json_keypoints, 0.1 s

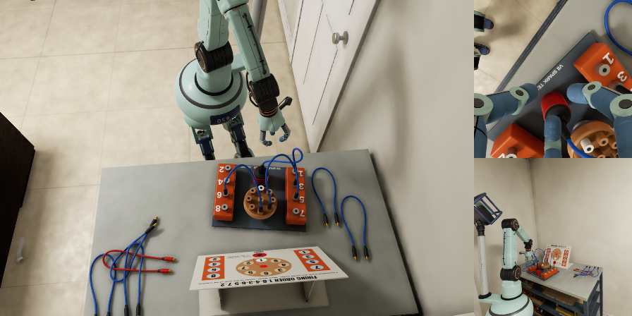R 370 51 179, 15 16 -98, 97 -23 11, 33, tips 0 -25 147, 21 12 147, -21 12 147. Base. Camera 906 -359 1213, -44 21 -87, 44 90 0
{"arm": {"points": [352.6, 32.2, 296.0, 344.4, 57.4, 176.0, 395.7, 45.2, 181.6], "thumb": [0.0, -24.8, 146.9], "index": [21.0, 12.3, 146.8], "middle": [-21.1, 12.0, 146.7]}, "base": [0.0, 0.0, 0.000]}

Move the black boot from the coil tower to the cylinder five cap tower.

{"arm": {"points": [341.0, -19.7, 293.0, 342.1, -4.2, 171.1, 393.4, -4.0, 183.0], "index": [21.2, 11.9, 147.1], "middle": [-20.9, 12.7, 146.6]}, "base": [0.0, 0.2, 0.000]}
